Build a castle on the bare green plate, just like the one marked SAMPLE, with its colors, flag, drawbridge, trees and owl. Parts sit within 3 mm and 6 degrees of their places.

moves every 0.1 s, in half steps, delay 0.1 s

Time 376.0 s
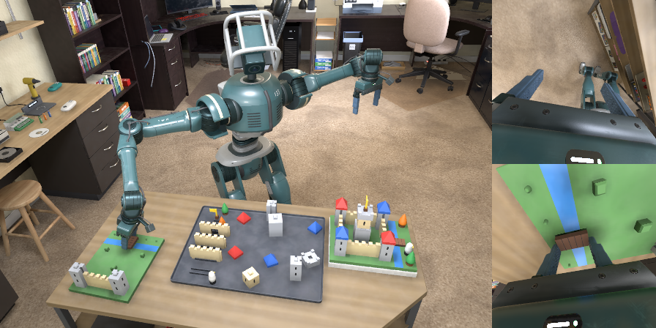C535 R374747489469595507473499404054e380667552 L614678592500600500416500447110e623656659

R500510500
R500508500
hold
hold
R500500500
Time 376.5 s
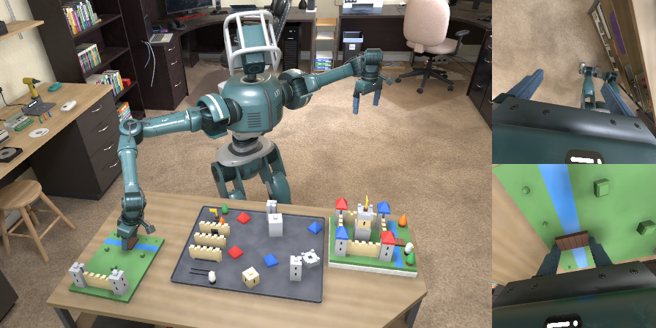C535 R374749489468595508473499404054e381667552 L614678592500600500416500447110e623656659

hold
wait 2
R500502500500500500510
hold
hold
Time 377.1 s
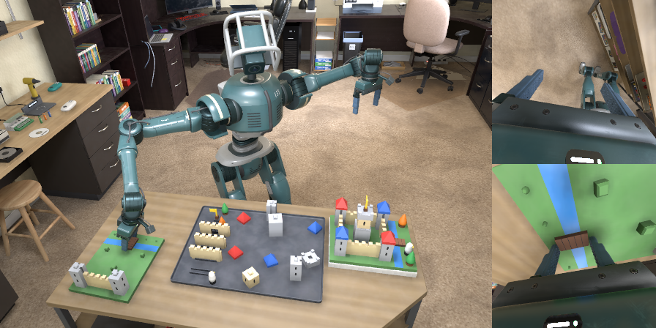C535 R374749489469595507473499404063e381667552 L614678592500600500416500446110e623656659

hold
R500498500
R504478501
R510456502500502498500
R540454504498510498500
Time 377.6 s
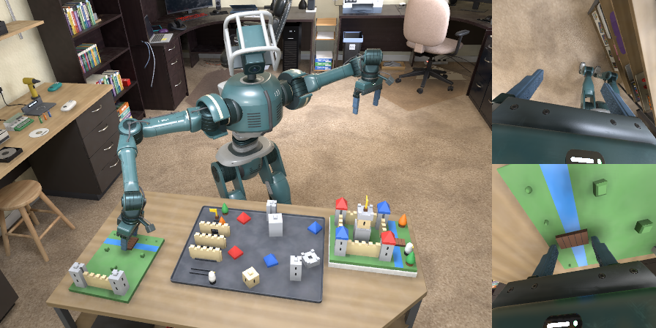C535 R375746489469595508473499404064e380667552 L614678592500600500416500447110e623656659

R574466506499520496500
R599476506499526494500
R611478507497530493500
R615478508497532493500
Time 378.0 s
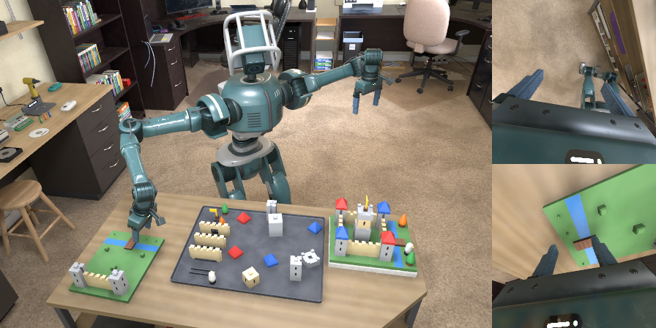C535 R391739490474596511459499409064e381667552 L614678592500600500416500447110e623656659

R615478508497532493500
R615478508497532493500
R615478508495532493500
R615480508495532493500
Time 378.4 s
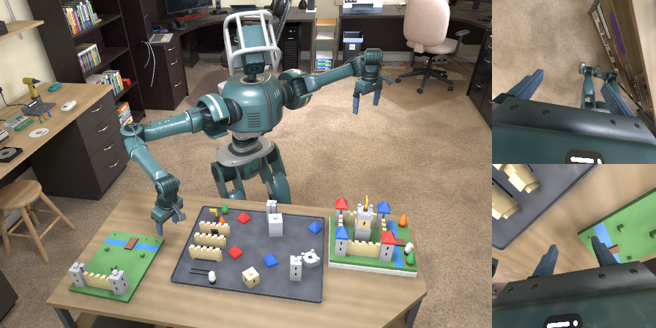C535 R415734491481597513439498421064e383669546 L614678592500600500416500447110e623656659

R615482508495530495500
R615486506495530495500
R615490506495532495500
R615492506495534495500
